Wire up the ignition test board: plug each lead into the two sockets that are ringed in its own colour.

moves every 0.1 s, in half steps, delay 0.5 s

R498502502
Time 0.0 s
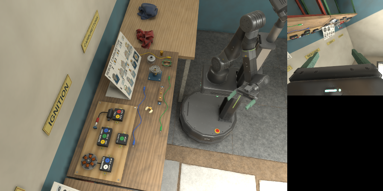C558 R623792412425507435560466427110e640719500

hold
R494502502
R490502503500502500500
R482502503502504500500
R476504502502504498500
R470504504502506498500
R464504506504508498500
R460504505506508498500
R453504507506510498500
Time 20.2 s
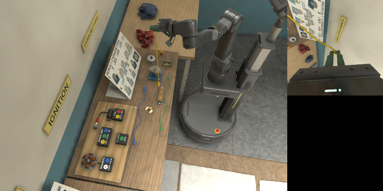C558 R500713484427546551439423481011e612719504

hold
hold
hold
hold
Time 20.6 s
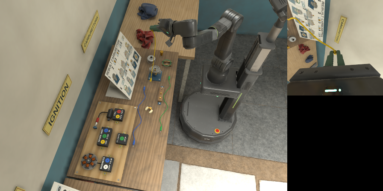C558 R500713484427546551439423481011e612719504

hold
hold
hold
hold
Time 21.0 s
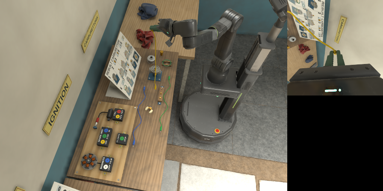C558 R500713484427546551439423481011e612719504

hold
hold
hold
hold
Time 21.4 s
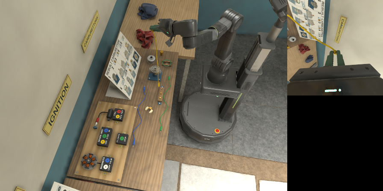C558 R500713484427546551439423481011e612719504

B500501500
B499505500
B499513500
B498522500
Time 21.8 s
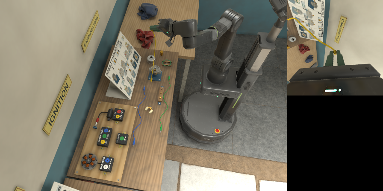C558 R500713484427546551439423481011e612719504

B497530500
B496538500
B495545500
B494551500
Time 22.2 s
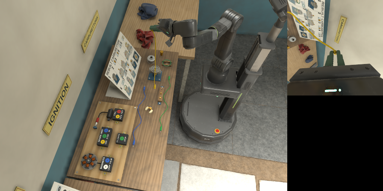C558 R500713483427546551439423482011e612719502

B494556500
B493561500
B493565500
B493567500
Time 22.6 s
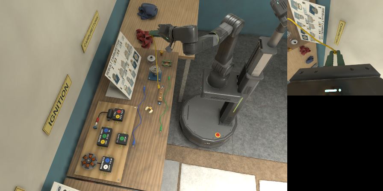C558 R499713469427546551439423482011e611719486

B493570500
B492571500
B492569500
B492568500
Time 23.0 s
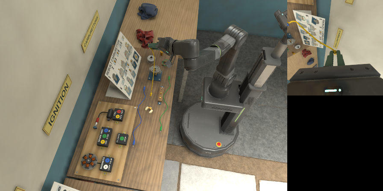C558 R498713444427546551439423481011e609719460

B493568500
B493569499
B493565500
B494557500
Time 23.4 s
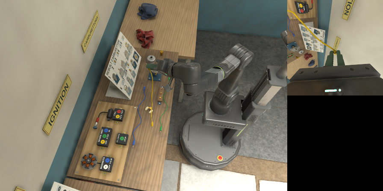C558 R496713413427546551439423481011e610718433

R505498512498500502500 B495549500
B495541500
B496534500
B497526500
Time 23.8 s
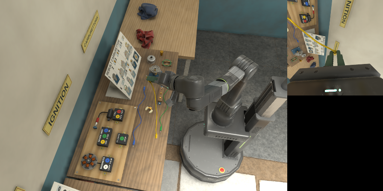C558 R493714380428546552438424481011e605719401

B498518500
B499513500
hold
hold
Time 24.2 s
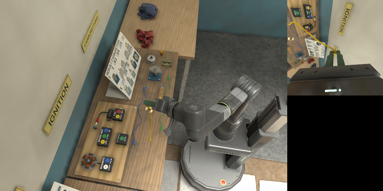C558 R493713367427546551439423483011e604719381

hold
hold
hold
hold
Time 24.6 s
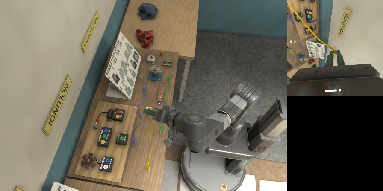C558 R492713356427545551439423482011e601720372

hold
R502502496
hold
hold
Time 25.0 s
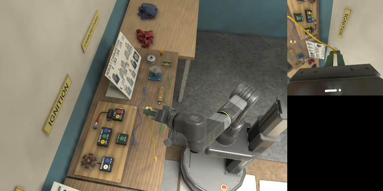C558 R492713357427545551439423482011e601720372

R498500496
hold
hold
hold
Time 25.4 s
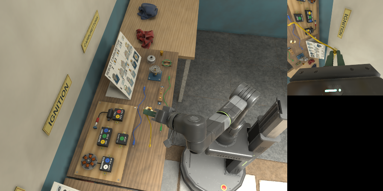C558 R493713357427545551439423482011e601720372

hold
hold
hold
hold
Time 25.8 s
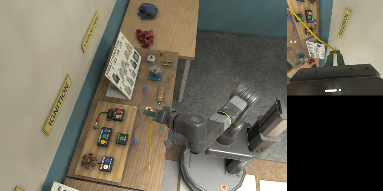C558 R492713356427545551439423482011e601720372

hold
hold
hold
hold
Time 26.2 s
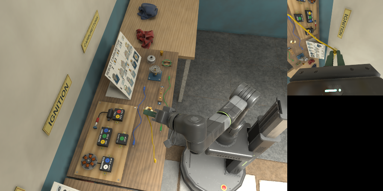C558 R492713356427545551439423482011e601720372

hold
hold
hold
hold
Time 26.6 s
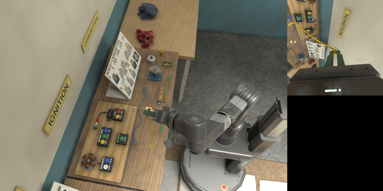C558 R492713356427545551439423482011e601720372

hold
hold
hold
hold
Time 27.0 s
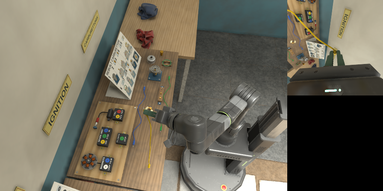C558 R492713356427545551439423482011e601720372

hold
hold
hold
hold
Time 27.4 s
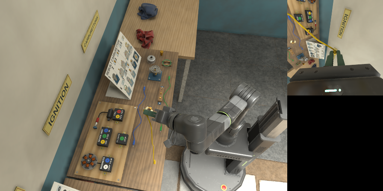C558 R492713356427545551439423482011e601720372

hold
hold
hold
hold
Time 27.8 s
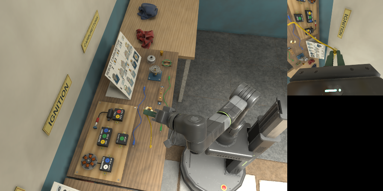C558 R492713356427545551439423482011e601720372

hold
hold
hold
hold
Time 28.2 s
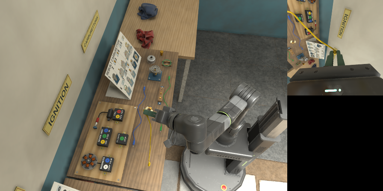C558 R492713356427545551439423482011e601720372

hold
hold
hold
hold
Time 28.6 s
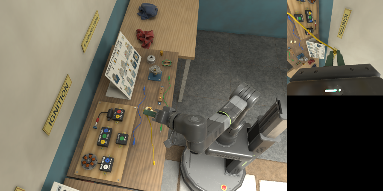C558 R492713356427545551439423482011e601720372

hold
hold
hold
hold
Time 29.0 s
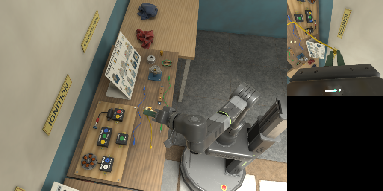C558 R492713356427545551439423482011e601720372

hold
hold
hold
hold
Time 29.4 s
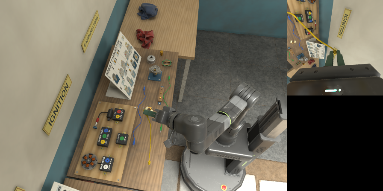C558 R492713356427545551439423482011e601720372

hold
hold
hold
hold
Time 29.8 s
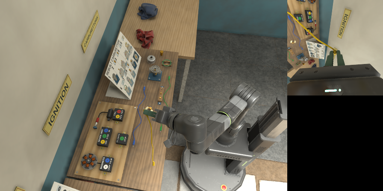C558 R492713356427545551439423482011e601720372

hold
hold
hold
hold
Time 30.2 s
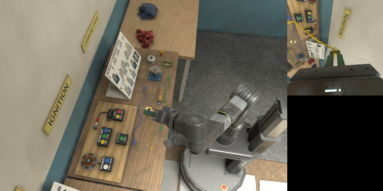C558 R492713356427545551439423482011e601720372

hold
hold
hold
hold
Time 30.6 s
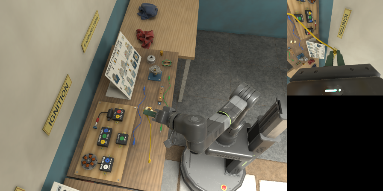C558 R492713356427545551439423482011e601720372

hold
hold
hold
hold
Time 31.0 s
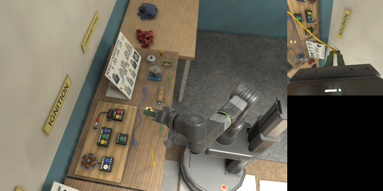C558 R492713356427545551439423482011e601720372

hold
hold
R493510489498500502500
R483520483496500502500
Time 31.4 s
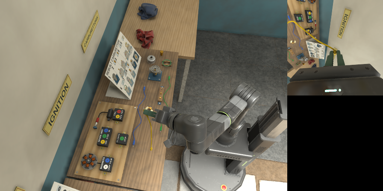C558 R492713356427545551439423482011e601720372

R468536472492502503500
R454550465490502505500
R444564464486504505500
R438574468484504507500
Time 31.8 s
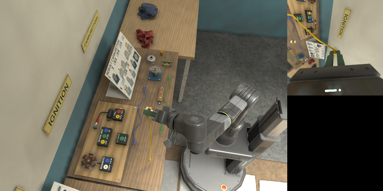C558 R492713356427545551439423482011e601720372

R437582476481504509500
R445588490479504509500
R455588511475504508500
R468586528471506508500
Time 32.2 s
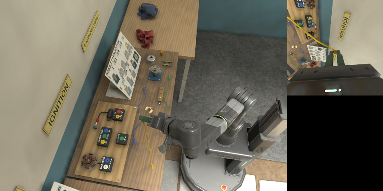C558 R485722351426546549441420488011e595723367

R483580547467508510500
R494572562467508510500
R503566574465510508500
R505562578465510508500
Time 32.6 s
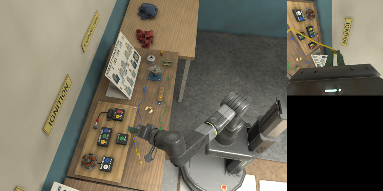C558 R472740348425549545446416502011e590725366

R505562580466512506500
R503564580466512506500
R499568580466512504500
R495570580466514504500
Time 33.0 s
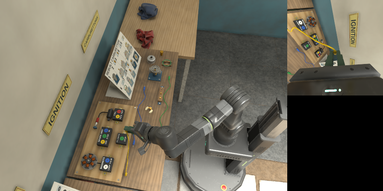C558 R468756360424553537453415526011e594722374

R489572577466514502500
R485574573466514502500
R479574571466514500500
R473576568466516500500
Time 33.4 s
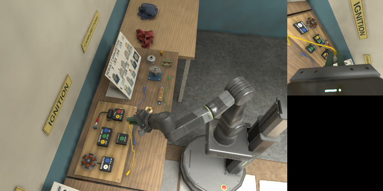C558 R469770378424558529461424551011e598720382

R470576566468516498500
R466578562468516498500
R460580557468518496500
R456582553470518496500
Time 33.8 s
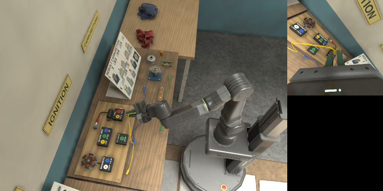C558 R466785395426564520468440573011e594720386

R455582547470518494500
R455584541470520494500
R458584531472520494500
R464582522474518492500
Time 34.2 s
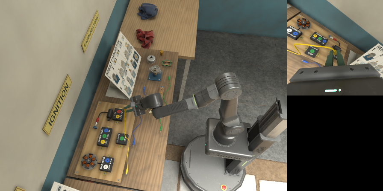C558 R459801410429569512477461589011e581725389

R473572512478514493500
R482560507484512495500
R492540501490508497500
R498524500494504498500
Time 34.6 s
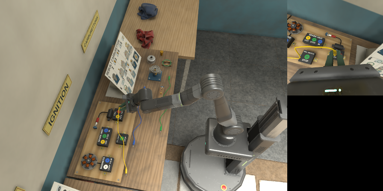C558 R448819421433574506489483598011e564733394

hold
hold
R502502496500502500500
hold
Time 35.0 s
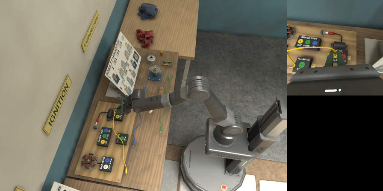C558 R442833424436577501499498600011e555740396

hold
hold
hold
R500502496
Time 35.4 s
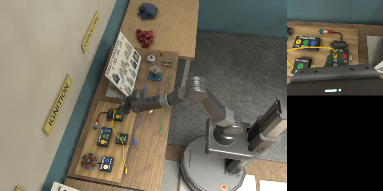C558 R442835424437578500500500600011e554741397

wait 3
R502510496
R502518494
R505528492
R504532494
R504532494
R502526496
